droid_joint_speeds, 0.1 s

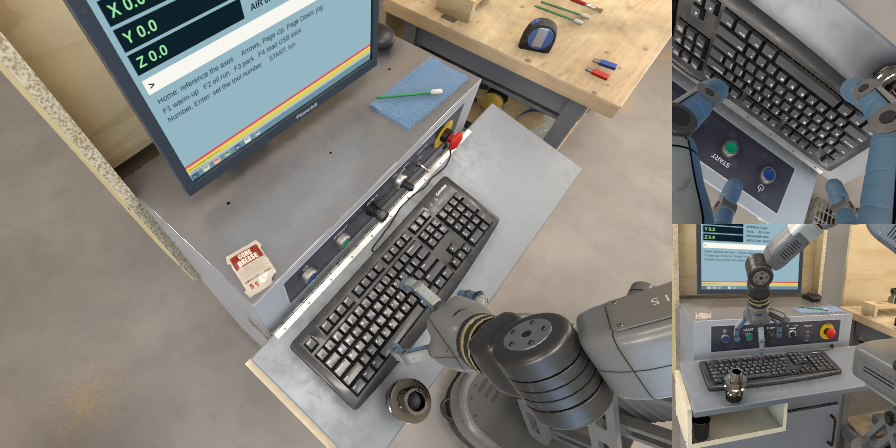R joints -51 49 86 -38 45 1, 396 303 971, 41 -19 -89, 23 97 -10, 107, tips 0 -60 123, 61 0 123, 0 61 123, -61 0 123. Torso joints 319. Camera 392 498 1498, 34 -37 -86, -75 -66 -1

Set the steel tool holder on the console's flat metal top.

[-0.41, 0.09, 0.18, -0.64, -0.14, -0.14, 0.14, 0.000, 0.000, 0.000, 0.000, 0.000, 0.000, 0.000, 0.000, 0.000, 0.000, 0.000, 0.000, 0.000]
